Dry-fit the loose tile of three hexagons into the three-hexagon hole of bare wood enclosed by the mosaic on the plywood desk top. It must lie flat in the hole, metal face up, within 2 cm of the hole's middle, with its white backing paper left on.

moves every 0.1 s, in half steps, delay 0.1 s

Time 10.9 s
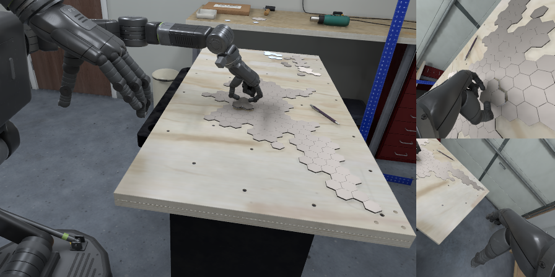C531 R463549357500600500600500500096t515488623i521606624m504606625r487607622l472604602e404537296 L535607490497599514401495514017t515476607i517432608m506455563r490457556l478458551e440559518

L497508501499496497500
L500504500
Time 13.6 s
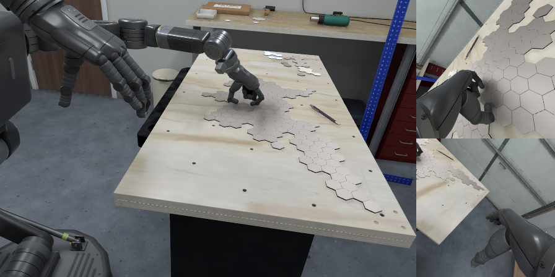C531 R463549357500600500600500500096t515488623i521606624m504606625r487607622l472604602e404537296 L535608489499599513401498510023t516480606i517426608m506457572r490459562l478460557e440561519

L487422505m500500501r500501503l500500502e495460511
L474406508l500500501e489456519
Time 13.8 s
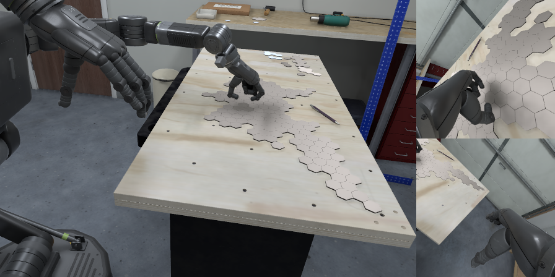C531 R463549357500600500600500500096t515488623i521606624m504606625r487607622l472604602e404537296 L535603489500599513401498510024t516480606i517426608m506456573r490461564l479461559e440559519

L464398510r500499501e481458526
L462412511r500499501e482464525
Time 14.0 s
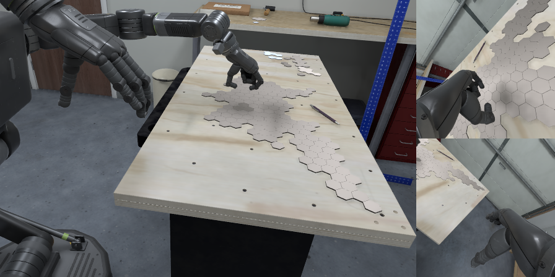C531 R463548357500600500600500500096t515488623i521606624m504606625r487607622l472604602e404537296 L532593490500599513401498510024t516480606i517426608m506457574r490461565l478461559e439554521

L466438511r500499501e486474520
L480468506
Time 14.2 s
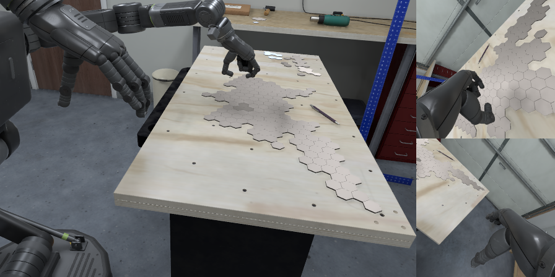C531 R463548357500600500600500500096t515488623i521606624m504606625r487607622l472604602e404537296 L528584491500599513401499510024t516480606i517426608m506457574r490460565l478461559e436550524

L491486505
hold
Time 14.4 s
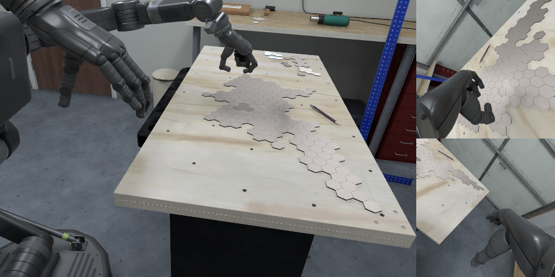C531 R463549357500600500600500500096t515488623i521606624m504606625r487607622l472604602e404537296 L527582491500599513401498510024t516480606i517426608m506457574r490460566l478461559e435548526

hold
hold
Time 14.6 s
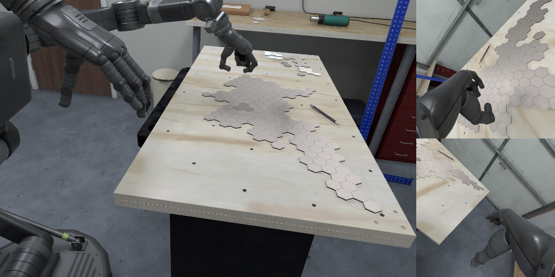C531 R463549357500600500600500500096t515488623i521606624m504606625r487607622l472604602e404537296 L527582491500599513401498510024t516480606i517426608m506457574r490460566l478461559e435548526

hold
hold
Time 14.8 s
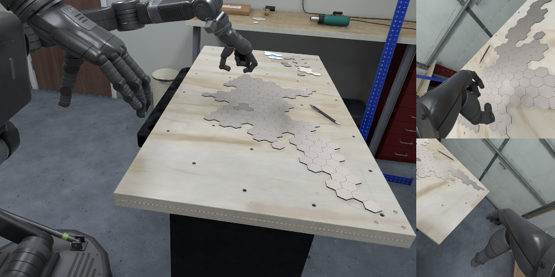C531 R463549357500600500600500500096t515488623i521606624m504606625r487607622l472604602e404537296 L527582491500599513401498510024t516480606i517426608m506457574r490460566l478461559e435548526

hold
hold
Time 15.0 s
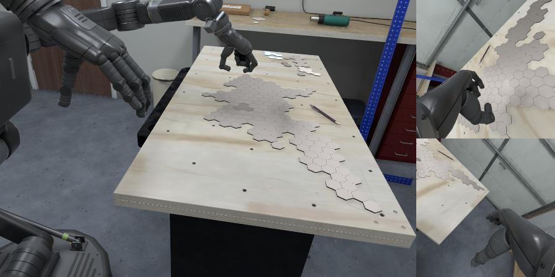C531 R463549357500600500600500500096t515488623i521606624m504606625r487607622l472604602e404537296 L527582491500599513401498510024t516480606i517426608m506457574r490460566l478461559e435548526

hold
hold
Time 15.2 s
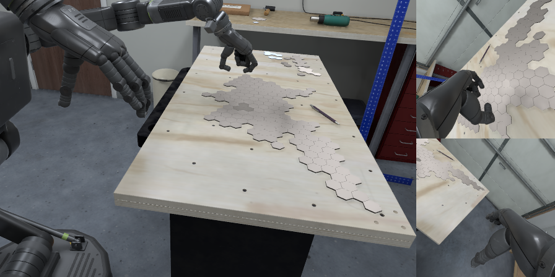C531 R463549357500600500600500500096t515488623i521606624m504606625r487607622l472604602e404537296 L527582491500599513401498510024t516480606i517426608m506457574r490460566l478461559e435548526

done
